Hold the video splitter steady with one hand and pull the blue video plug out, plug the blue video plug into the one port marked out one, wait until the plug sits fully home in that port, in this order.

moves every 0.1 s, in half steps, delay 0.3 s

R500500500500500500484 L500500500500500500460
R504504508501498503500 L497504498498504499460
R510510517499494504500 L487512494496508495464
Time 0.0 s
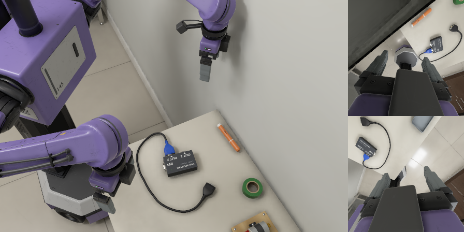C555 R466681322500600500466500406094e384641318 L526684420500600500466500406094e462625475

R521522533501488510500 L476524486489518491500
R530534549500484514500 L466538479486526486500
R541548568501478520500 L452552470479534481500
R551560585502474523500 L441566463476540479500
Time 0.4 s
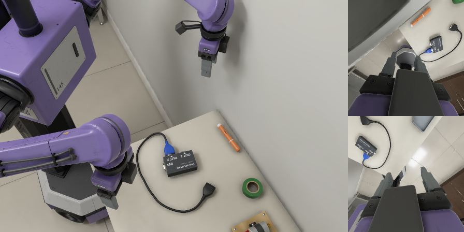C555 R467682323499600500467500406078e385641318 L525685419501600499464500407050e462624475

R561568596502470526500 L431574456472544477500
R565576604501470527500 L426580453473548475500
R568580606501468527500 L424584451472548474500
R568584606501468527500 L424586449472548474500
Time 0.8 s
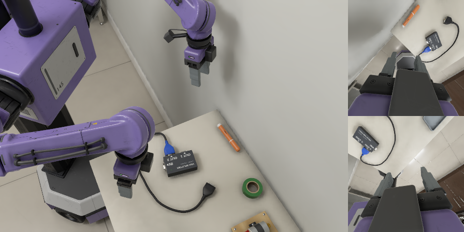C555 R473689333488599500478497402078e395639321 L518693415509599488448494415050e458620480

R568586603502468526500 L426588448471548475500
R567588601502470526500 L429588445471548475500
R567592598502470526500 L434590444471548475500
R566596592502470526500 L440592443471548475500
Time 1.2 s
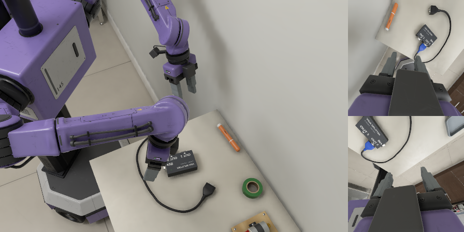C555 R484700349474596497495495400078e414640331 L507706407517594471427492432050e455617485

R561596582502470526500 L449590444472546477500
R555594566502472523500 L456584447474544478500
R544588549502476518500 L469574453479536481500
R533580530501480513500 L479566459483528486500
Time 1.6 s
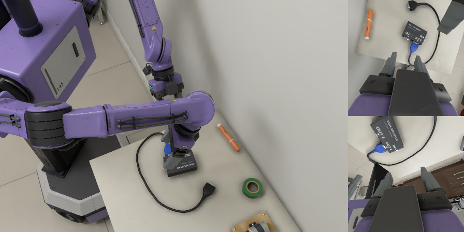C555 R494714363461592493511497401078e433647345 L497720399519586453412494453050e457619484

R522566514502486508500 L489554466488518489500
R513552499 L495542475
R508536496 L500528483
hold
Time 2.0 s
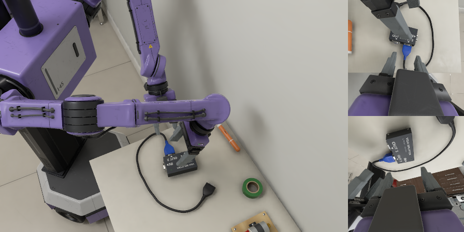C555 R501727370453587488524500403078e445660360 L492731391517578440404499471050e463624477

hold
hold
hold
R498508499 L501504498
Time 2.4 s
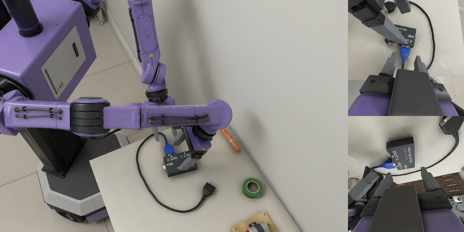C555 R502733370452587487526500403078e448666363 L492736389517577438403500474050e465628472

R497516498 L502510494
R497530498 L504518491
R497540498 L505524489
R497546498 L504528486
R497548498 L504530486
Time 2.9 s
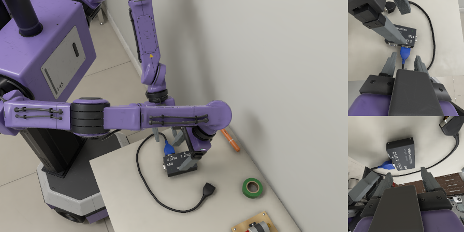C555 R502734370452587487526500404078e448667363 L492736388517576438403500474050e465628472

R498540499 L504528486
R500532500 L504524491
L504516493
R499510502
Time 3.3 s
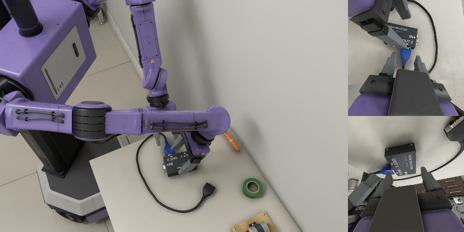C555 R501740370452587487526500403078e448670362 L493740386517576438403500474050e467631468

R499504502
hold
hold
R500500500500500500460 L499504497
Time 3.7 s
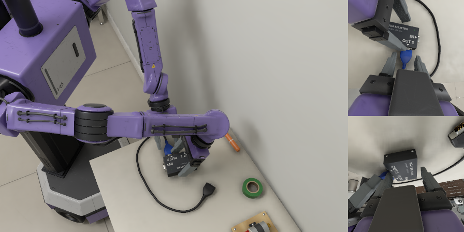C555 R501744370452587487526500403078e448672362 L493743385517577438403500474050e468633466

R500500500499500502460 L502508494
R500500500499500502460 L502516489
R500500500500500500490 L503520488
R500500500500500500490 L503522488
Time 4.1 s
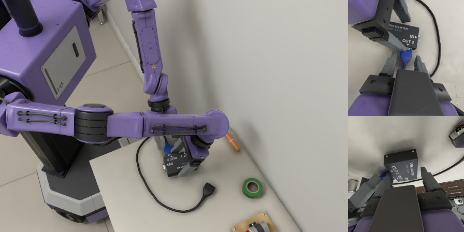C555 R501745370452587487526500403066e448672362 L493744385517576438403500474050e468633466

R500500500500500500490 L502518489
L503512492
hold
hold
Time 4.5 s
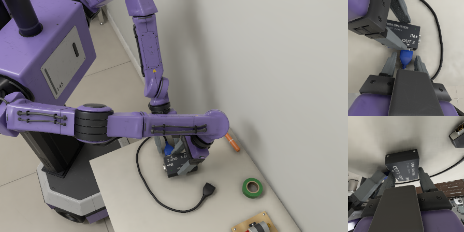C555 R501745370452587487526500404064e448673362 L494747383517577438403500474050e468636463

hold
hold
L501500498500500500460
R500502500 L499500497500502500460
L501500496500502500466
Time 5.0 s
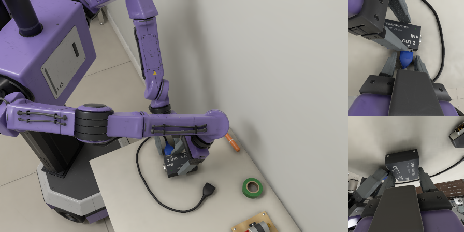C555 R501745370452587487526500404064e449673362 L494748383517577438403500474050e469637462

hold
hold
hold
R499502497 L499500502
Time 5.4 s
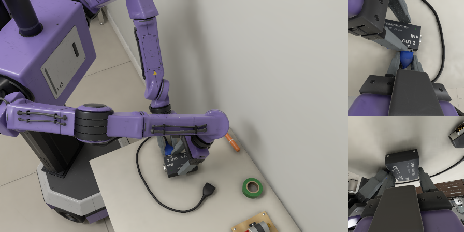C555 R501745370452587487527500404064e449673362 L494748382517577438403500474033e469637462

L498500506500498500500
R501502496 L496500509
R500502493 L496500514
R501502491 L495500518
R502502489 L493500522
L493500524
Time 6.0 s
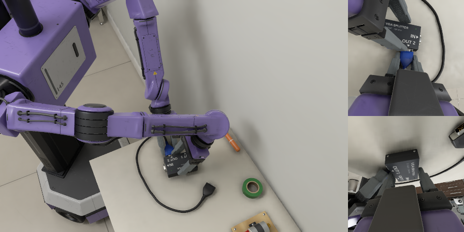C555 R501745370452587488526501403064e449673362 L494748383517576438403500474033e469637462

R502502489496498499500 L492502526
R500502493 L492502523
R498502506 L497500512
L498500506
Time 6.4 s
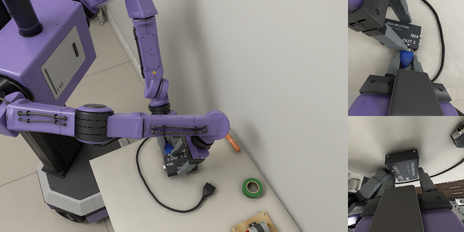C555 R501744370451587489525502403065e449673362 L494748384518576437404501473033e468636462

L499500504
hold
hold
hold
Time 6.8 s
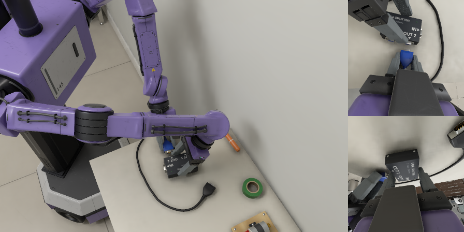C555 R501745369452587487526500403064e449673363 L493748387517577438404500474033e468635464

hold
L506500502
L514500504
L526498508
L535498509500502500500
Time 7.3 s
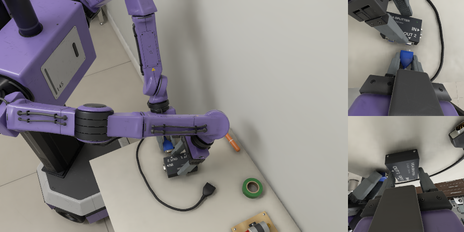C555 R501745369452587487526500403064e449673363 L493748387517577438404500474033e468635464

L542498506
L544500506
L542500502
L537500498
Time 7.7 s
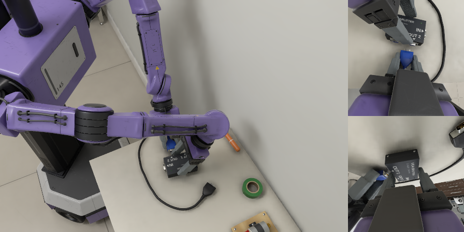C555 R501745370452587487526500403064e449673363 L496748388517577438403500474033e471636466

L529500496
L521500495
hold
L507498497
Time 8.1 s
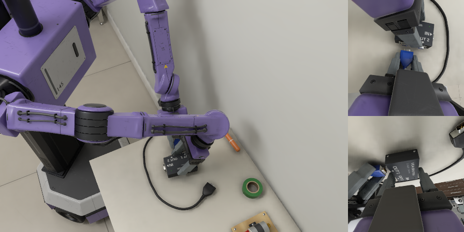C555 R501745370452587487526500403064e449673363 L503748388517577438403500475033e476639471

hold
hold
hold
L499502497499502502500
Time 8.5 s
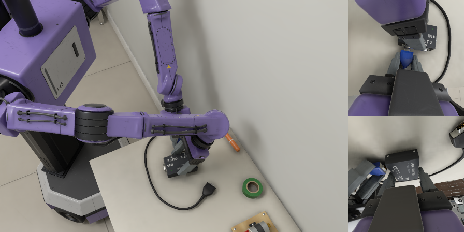C555 R501745370452587487526500403064e449673363 L505748388517577438403501474033e477641472

L501502496
L502502494
L503500492
R499502502 L504500491
R499502504 L503500488
R498502506 L503500485
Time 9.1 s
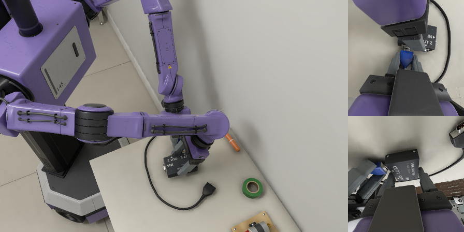C555 R501745370452587487526500403064e449673363 L505748387516577438403500475033e478642473

R498502511 L503500481
R497502512 L506500477
R497502515 L506500473497502501500
L508500474
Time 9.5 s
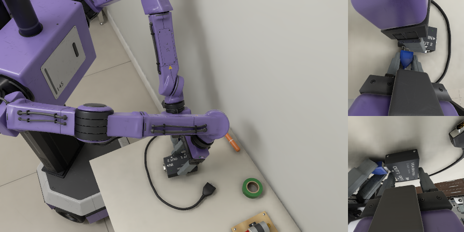C555 R501744369452587487526499403064e449673363 L505748386516577438403500475033e478642473

L507500476
L505500479
L503500481
R498504513 L502500487
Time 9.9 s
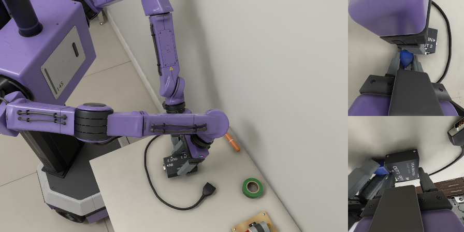C555 R501744369452587485525497403065e449672363 L505748385515577438403499476033e479644472

R498504511 L501500496
R498504506 L499500502
R501504503 L497500505
L497500505
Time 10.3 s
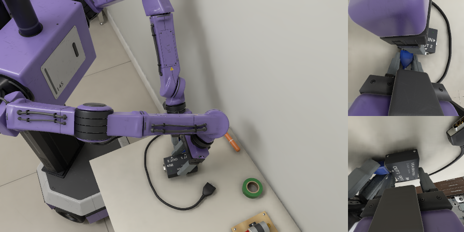C555 R501744369452587485525497403065e449672363 L506748385515577438403499476033e479644472

R500502500 L497500505
R500502500 L498500503
hold
hold
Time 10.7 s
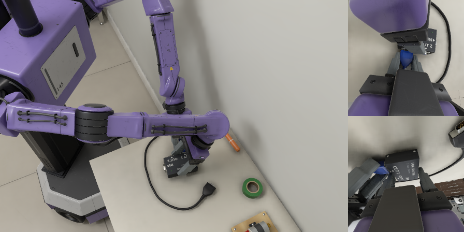C555 R501745369451586487526500403065e449673363 L505748385515576437403499476033e479644473

R501502498498500499514 L499500502500502500520
R501502498498500499507
hold
L502500501
L498492506
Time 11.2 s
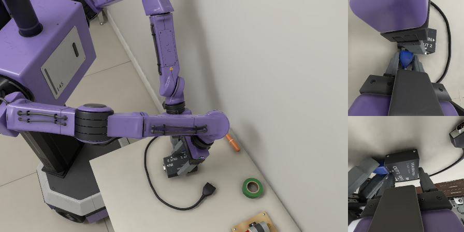C555 R501745369452587487526500403076e449673363 L505748385515576437403499476051e479643473

L495476518
R500492500 L491454535
R499478502 L486434553
R501460503 L484420567
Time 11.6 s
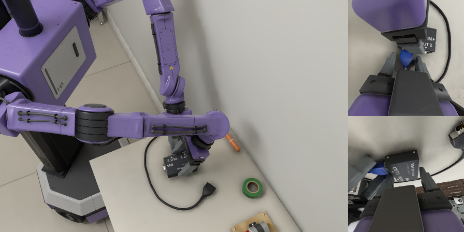C555 R501745369452587487526500403071e449673362 L505747386515576437403499476053e479643474

R503442502 L480414573
R506430502 L480422569
R508422503 L484436557
R508428503 L489458541502500501500
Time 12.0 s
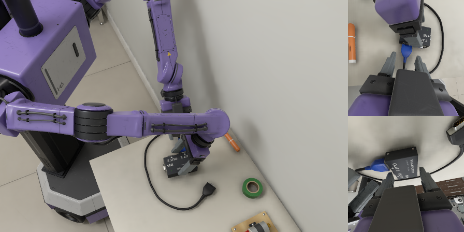C555 R501742369452587487526500403071e448671362 L503738394515576437403500476053e477637482

R506442502 L494476523
R504460501
R503478499
hold
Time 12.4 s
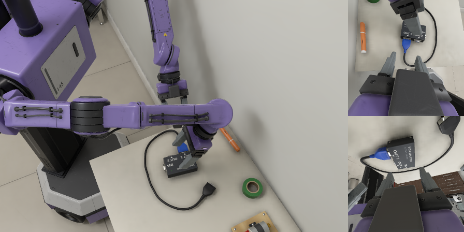C555 R502730370452587487526500403071e448666364 L501728402515576437403499476053e473630494

hold
R500498500
hold
hold
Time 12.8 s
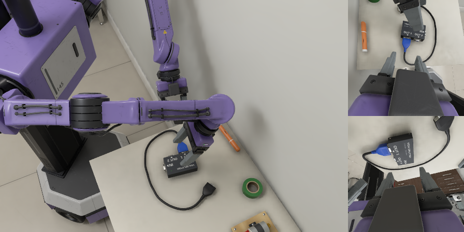C555 R503727370452587487526500403071e448664365 L501728403515577437403499476053e472629496

hold
hold
hold
hold
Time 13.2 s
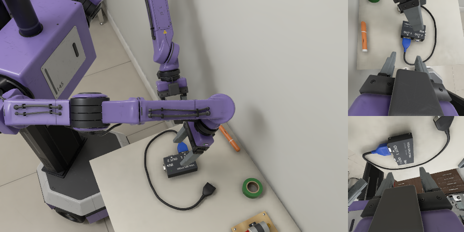C555 R503726370452587487526500403071e448664365 L501728403515577437403499476053e472629496

hold
hold
hold
hold
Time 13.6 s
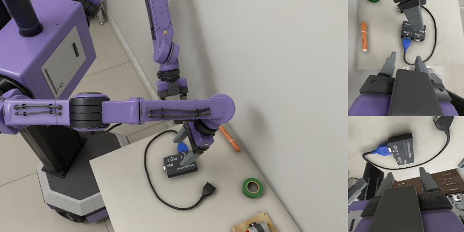C555 R503726370452587487526500403071e448664365 L501728403515577437403499476053e472629496

hold
hold
hold
hold
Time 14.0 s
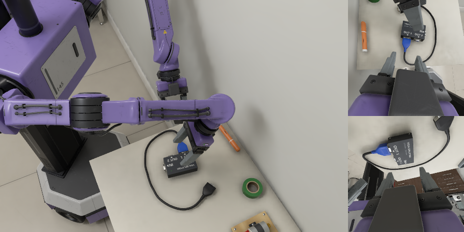C555 R503726370452587487526500403071e448664365 L501728403515577437403499476053e472629496

hold
hold
hold
hold
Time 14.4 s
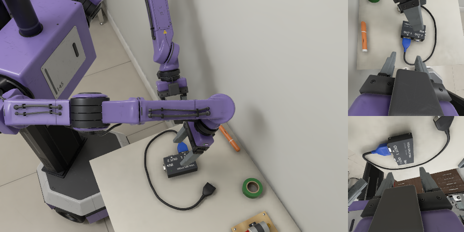C555 R503727370452587487526500403071e448664365 L501728403515577437403499476053e472629496

done
